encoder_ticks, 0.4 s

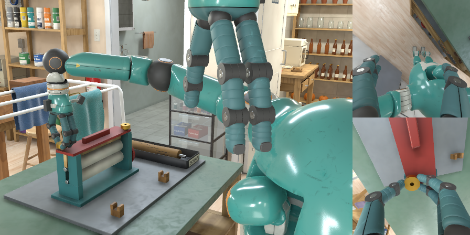R joints 86 84 -68 62 -82 97 53, 492 -549 1051, 0 0 -100, -58 82 0, 23, tips 0 -20 144, 12 19 146, -12 20 146. L joints 142 73 -80 96 -44 115 -25, 317 195 1325, 0 0 -100, 0 -100 0, 126, tips 0 75 145, 12 -74 147, -12 -74 147. Torso joints 477. Base. Camera 449 521 1416, -26 -93 -27, -96 27 1
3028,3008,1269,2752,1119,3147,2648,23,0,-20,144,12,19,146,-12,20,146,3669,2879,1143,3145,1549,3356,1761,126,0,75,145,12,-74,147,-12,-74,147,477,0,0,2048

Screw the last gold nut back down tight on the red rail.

3030,3009,1266,2759,1119,3146,3283,8,0,11,128,12,-6,135,-12,-7,134,3668,2880,1143,3145,1549,3356,1760,126,0,75,145,12,-74,147,-12,-74,147,477,0,0,2048
